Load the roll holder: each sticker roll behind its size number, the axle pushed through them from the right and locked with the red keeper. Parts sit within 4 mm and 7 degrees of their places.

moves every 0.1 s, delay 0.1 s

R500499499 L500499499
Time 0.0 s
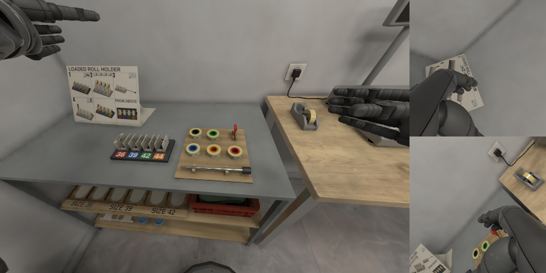C542 R557528298415511551552525582096t515488623i521606624m504606625r487607622l472604602e634574230 L437500338528508596596495472096t515512623i521394624m504394625r487393622l472396602e380529274

B499504503
B497514510
B493528519
B489542527
B487551533
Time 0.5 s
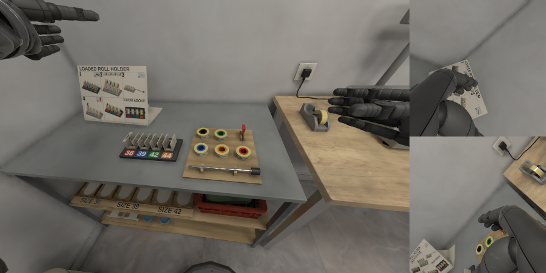C542 R557528298414510551552525582096t515488623i521606624m504606625r487607622l472604602e632573231 L436500338528508596596495473096t515512623i521394624m504394625r487393622l472396602e377530274

B486556537
B485558539
B485555536
B487548532
B490539526
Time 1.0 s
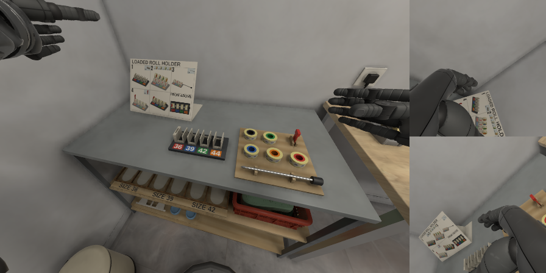C542 R558528298415511551552525582096t515488623i521606624m504606625r487607622l472604602e638574228 L437501338528508596596494472096t515512623i521394624m504394625r487393622l472396602e384529276

B494526518
B497512508
hold
hold
R501500500
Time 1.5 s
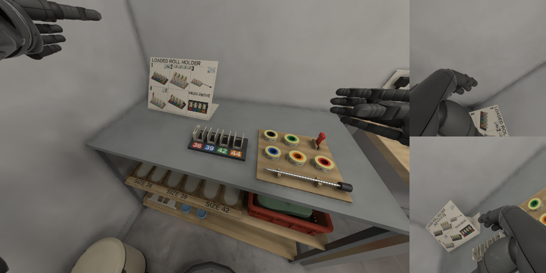C542 R558528298415511551552525582096t515488623i521606624m504606625r487607622l472604602e634574230 L438500338528508596596495472096t515512623i521394624m504394625r487393622l472396602e380529275

hold
hold
hold
hold
hold
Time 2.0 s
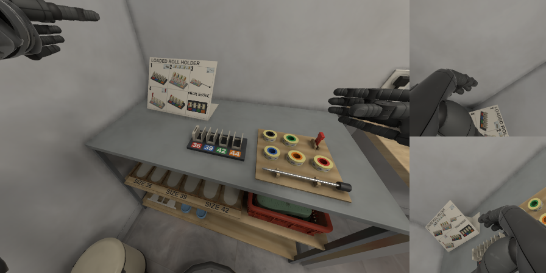C542 R557528298415511551552525582096t515488623i521606624m504606625r487607622l472604602e634574230 L437500338528508596596494472096t515512623i521394624m504394625r487393622l472396602e380529274

hold
Ri498500500m500487500r500495501
Ri496500500m500461491r500472499l501485506
Ri495500500m501444468r501440477l505454502
Rm502454454r502441452l507437478
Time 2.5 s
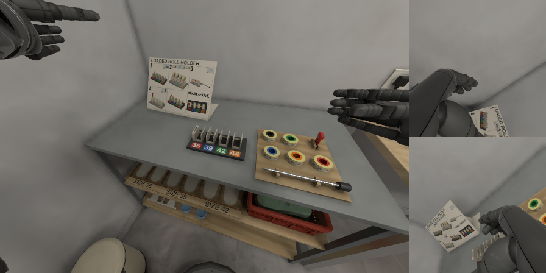C542 R557528298415511551552525582083t515488623i517606624m504567615r485574619l473585609e634574230 L437500338528508596596495472096t515512623i521394624m504394625r487393622l472396602e380529274

Ri498500500m502477460r505466447l506453454
Rm501494479r503492468l504481457
Rr500500492l500499478
Rr500500498l501500496
Rr499501498l501501498
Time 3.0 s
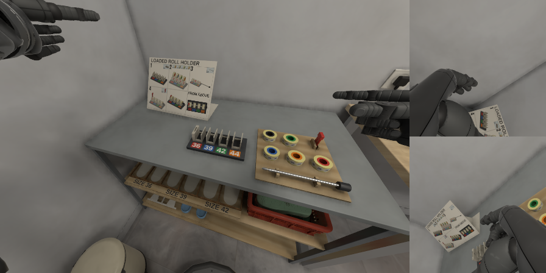C542 R557528298415511551552525582072t515488623i516605624m506544575r490540569l478538562e634574230 L437500338528508596596495472096t515512623i521394624m504394625r487393622l472396602e380529274

Li499500500m500513500r500505501
Rl500500499 Li496500500m500539491r500528499l501515506
Rl500500499 Li495500500m501556468r501560477l505546502
Li495500500m502546454r502559452l507563478
Lm502523460r505534448l506547454
Lm501506479l504519457
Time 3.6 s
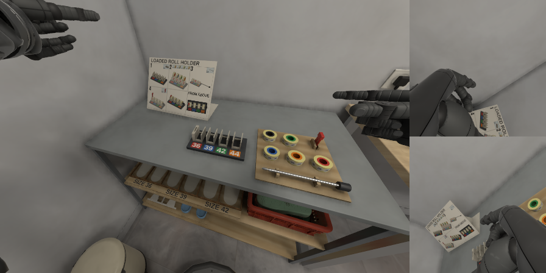C542 R557528298415511551552525582072t515488623i516606624m506544575r490540566l479539560e634574230 L437500338528508596596495472073t515512623i516395624m505454587r490458588l477454594e380529274

Ll500500479
Lr500499497l501500496
Lr500500499l501500498
hold
hold
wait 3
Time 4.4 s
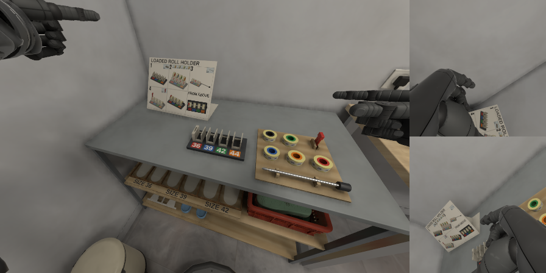C542 R557528298415511551552525582072t515488623i516606624m506544575r490541566l479539560e634574230 L437500338528508596596495472072t515512623i515395624m506456575r490460566l479461560e380529274

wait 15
R502501501500499498500t500504501i500497501
R504504503499499496500t500509501i500491501
R508508505498498492500t500511501i500489501
R510510507498497489500t500511500i500493500
R511511508497496485500t500505500i500494500
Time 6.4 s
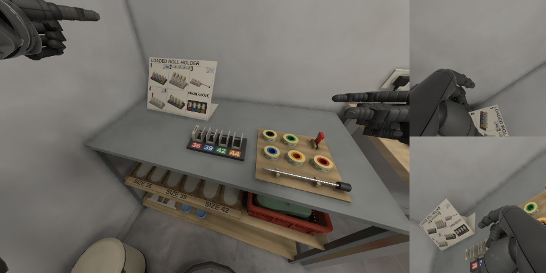C542 R560531301415521548552521583055t515499624i516594625m506544575r490541566l479539560e635573228 L437500338528508596596495472072t515512623i515395624m506456575r490460566l479461560e380529274

R512512509496495483500t500504501i500495501
R512512509496495481500t500513501i500484501m500500497r500500498l500500498
R512513509497495481500t500502500i500499500m500500499r500499500l501500500
R511512509497495482500
R511512509496495482500m500500501r500500501l500500501
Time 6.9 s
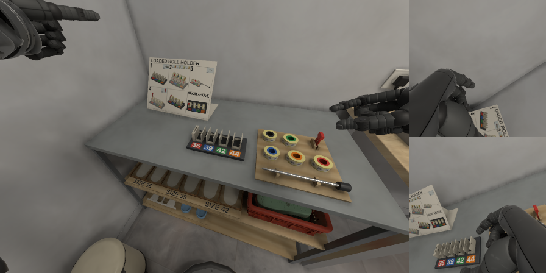C542 R567540305423551538549509587044t515506625i516588626m506544573r490540566l479539559e635569230 L437500338528508596596495472072t515512623i515395624m506456575r490460566l479461560e380529274

R511513509496495482500m500500501
R511513509497495481500
R510513509497495481500
R510513509496495482500
R510513509496495482500
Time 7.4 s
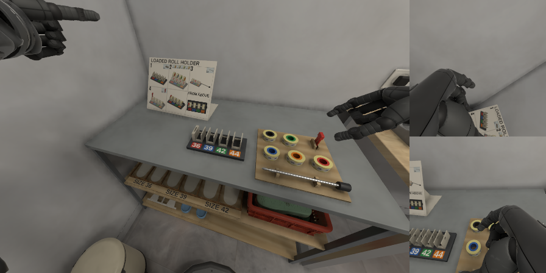C542 R574548310442577526541500591048t515504624i516590625m506544574r490540566l478539560e634566236 L437500338528508596596495472072t515512623i515395624m506456575r490460566l479461560e380529274

R509513508497495481500
R509514508497495481500
R509514508496495482500
R510514509496495482500
R509514508497495482500
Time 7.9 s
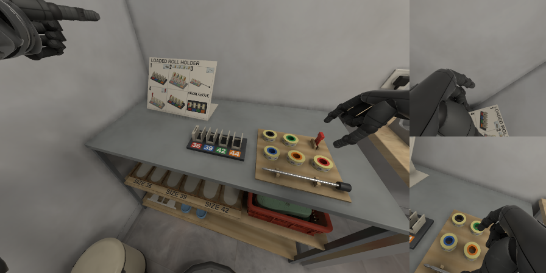C542 R580557315469594516531494595048t515504624i516590625m506544574r490540566l478539560e632564242 L437500338528508596596495472072t515512623i515395624m506456575r490460566l479461560e380529274

R509515508497495481500
R509515508497495481500
R508515508497495482500
R508515507497495482500
R509516507497495482500
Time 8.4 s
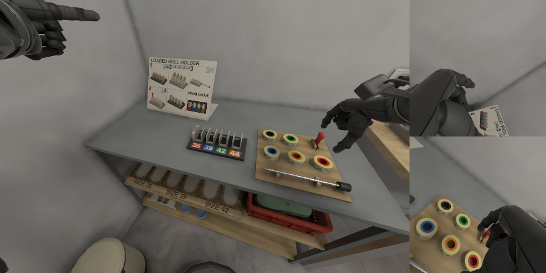C542 R586566319502600508519492598048t515504624i516590625m506544574r490540566l478539560e630562247 L437500338528508596596495472072t515512623i515395624m506456575r490460566l479461560e380529274

R509516508497495481500
R508516508496495481500
R508516507496495482500
R508517506497495482500e499495503
R508518506497495482500e499494502
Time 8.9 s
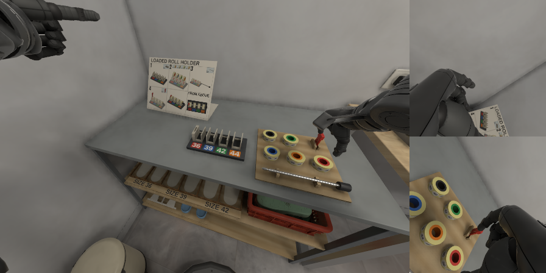C542 R592575323535594503507494600048t515504624i516590625m506544574r490540566l478539560e628561250 L437500338528508596596495472072t515512623i515395624m506456575r490460566l479461560e380529274

R508518506497495482500e499495503
R507519506497495482500e499492503
R506520506497495484500e500491502
R506518505498496487500e500492501
R505515502499497492500e500498500
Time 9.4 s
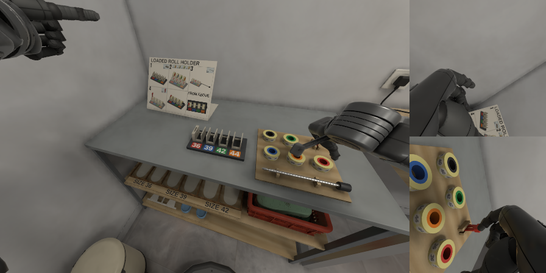C542 R597585327561579502497499600048t515504624i516590625m506544574r490540566l478539560e628558252 L437500338528508596596495472072t515512623i515395624m506456575r490460566l479461560e380529274

R503509501499499496500
R502505500
hold
hold
hold
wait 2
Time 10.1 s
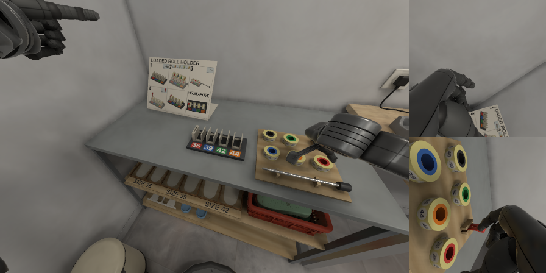C542 R598588328564577502496500600048t515504624i516590625m506544574r490540566l478539560e628558252 L437500338528508596596495472072t515512623i515395624m506456575r490460566l479461560e380529274

R500498498
hold
hold
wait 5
R504504498
R508511498
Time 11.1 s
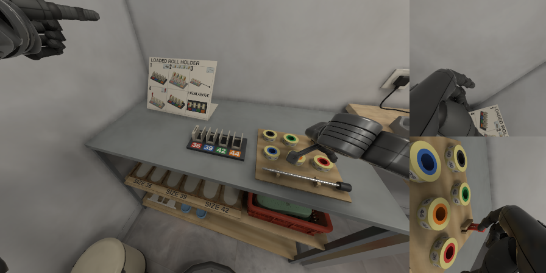C542 R598588327564577502496500600048t515504624i516590625m506544574r490540566l478539560e628558251 L437500338528508596596495472072t515512623i515395624m506456575r490460566l479461560e380529274

R513521497
R515527497
R512529497501500499500
R506526498
R501519499
